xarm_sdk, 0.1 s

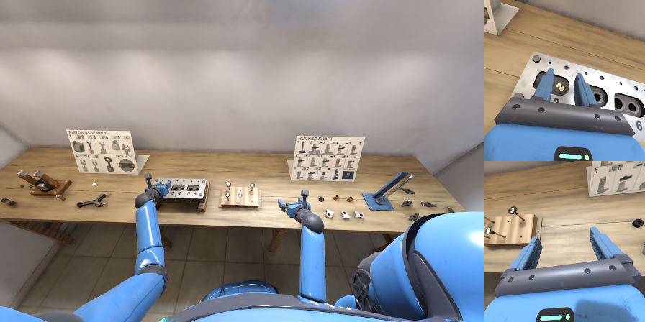R 461 -308 168, 76 -4 -65, -5 -100 0, 94. L 680 345 140, 81 -3 -59, -5 -100 -1, 40. Base. Camera 109 -11 906, 66 -10 -74, -15 -99 0
right.set_servo_cartesian([460.8, -307.5, 167.8, 180.0, -49.4, -2.9])
right.set_gripper_position(850)
left.set_servo_cartesian([680.2, 345.2, 140.1, -179.4, -53.7, -3.2])
left.set_gripper_position(365)
base.move(0.0, 0.0, 0.0)

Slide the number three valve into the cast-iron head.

right.set_servo_cartesian([460.6, -307.8, 167.8, 180.0, -49.4, -2.9])
left.set_servo_cartesian([677.0, 315.9, 156.7, -179.4, -53.7, -6.2])
base.move(-0.1, -0.1, 0.0)
